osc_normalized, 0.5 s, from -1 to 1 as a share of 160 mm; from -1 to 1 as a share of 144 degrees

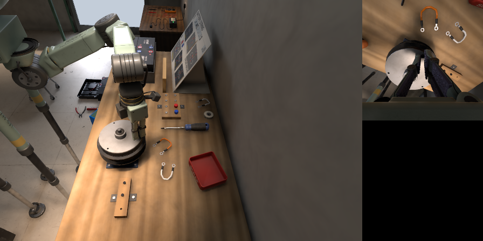R 619 -332 121, 0 0 -100, 38 -92 0, 8. Camera 649 -766 636, 18 66 -73, 98 -19 7

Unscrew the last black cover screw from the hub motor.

[0.029, -0.024, 0.001, -0.003, -0.002, 0.394, 0.91]
